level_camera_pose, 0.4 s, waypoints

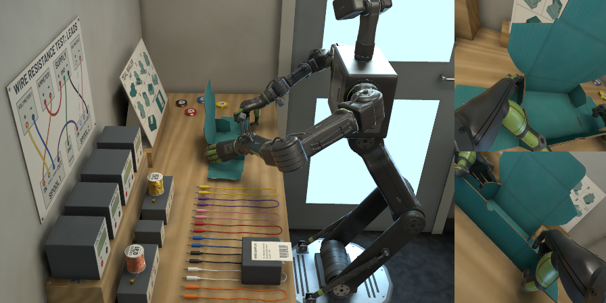R 73 1021 1871, -29 95 -6, -94 -30 -18, 29, tips 16 17 107, 16 77 107, 7 43 73, -10 40 66, -22 39 60. L 2 1005 1656, 10 56 82, 98 -22 2, 96, tips 23 36 107, 22 -127 110, 4 -128 110, -12 -122 112, -29 -118 91. Base. Camera 1051, 0 53 85, 100 0 0
R518755718471595494406470482029t500500500i500500500m500500500r500500500l500500500 L501751664510556582598478502096t500500500i500500500m500500500r500500500l500500500 B500500500

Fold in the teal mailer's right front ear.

R510756716473595488413470461029m500500502l500501500 L501753664509557582598481503096t492492505i500504503m500502501r500499499
